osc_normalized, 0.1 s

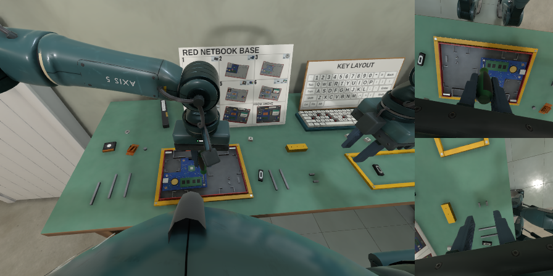R 325 -393 975, 0 0 -100, -100 0 0, 34. L 340 -16 954, 0 -1 -100, 12 99 -1, 22. Base. Head -5 48. Camera 108 -7 1299, 67 -6 -74, -9 -100 0

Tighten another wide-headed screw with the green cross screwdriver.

[0.000, 0.000, 0.000, 0.000, 0.000, 0.000, 0.38, 0.001, -0.002, 0.000, -0.001, 0.000, -0.326, 1.00, 0.000, 0.000, 0.000, 0.000, 0.000]
